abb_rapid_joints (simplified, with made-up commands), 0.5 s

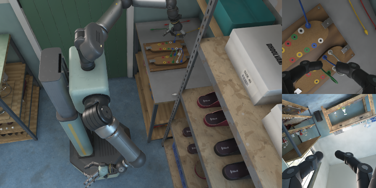R joints 36 28 -137 67 -69 42 -127, -77 -310 567, -99 9 -7, -11 -95 30, 22, tips 0 -21 145, 23 103 129, 0 19 147, -23 103 129. L joints 114 52 -113 76 -73 8 -107, 671 429 960, 32 0 -95, 71 -66 24, 22, tips 0 21 129, 23 -102 129, 0 -19 131, -23 -103 129. Torso joints 641. Base. Camera 151 -725 2089, 13 53 -84, 98 -17 4
T_ROB_R: MoveAbsJ [36.1,27.8,-136.9,66.7,-69.2,41.8,-126.7], v10, fine, tool0;
T_ROB_R: g_MoveTo 22.1;
T_ROB_R: Set_thumb [0.0,-20.7,144.9];
T_ROB_R: Set_index [23.0,102.9,128.9];
T_ROB_R: Set_middle [0.0,19.1,146.5];
T_ROB_R: Set_ring [-23.0,102.8,129.1];
T_ROB_L: MoveAbsJ [114.4,51.8,-112.7,75.5,-73.0,8.1,-106.8], v10, fine, tool0;
T_ROB_L: g_MoveTo 22.1;
T_ROB_L: Set_thumb [0.0,20.9,128.8];
T_ROB_L: Set_index [23.0,-102.5,129.2];
T_ROB_L: Set_middle [0.0,-18.9,130.6];
T_ROB_L: Set_ring [-23.0,-102.7,128.9];
Set_torso [640.8];
Set_base [0.0,0.0,0.0];

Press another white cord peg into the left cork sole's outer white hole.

T_ROB_R: MoveAbsJ [36.1,27.8,-136.9,66.8,-69.2,41.8,-126.7], v10, fine, tool0;
T_ROB_R: Set_thumb [0.0,-20.8,144.8];
T_ROB_R: Set_index [23.0,102.9,129.0];
T_ROB_R: Set_middle [0.0,19.2,146.5];
T_ROB_R: Set_ring [-23.0,102.8,129.2];
T_ROB_L: MoveAbsJ [109.4,44.9,-105.5,85.0,-72.5,-4.2,-50.8], v300, fine, tool0;
T_ROB_L: g_MoveTo 22.2;
T_ROB_L: Set_thumb [0.0,21.0,128.7];
T_ROB_L: Set_index [23.0,-102.8,128.8];
T_ROB_L: Set_middle [0.0,-18.7,130.6];
T_ROB_L: Set_ring [-23.0,-102.5,129.5];
Set_base [0.0,0.1,0.0];
